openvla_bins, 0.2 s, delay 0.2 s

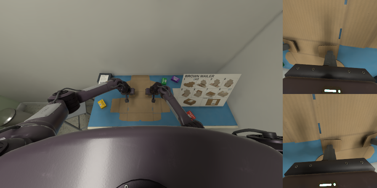R 75 2 879, -17 23 96, -99 -4 -16, 0. L -95 1 878, 17 22 96, -99 4 16, 0. Base. Camera 797, 0 -48 -88

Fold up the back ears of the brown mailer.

149 120 108 128 140 125 1 107 120 108 128 116 131 1 128 128 128
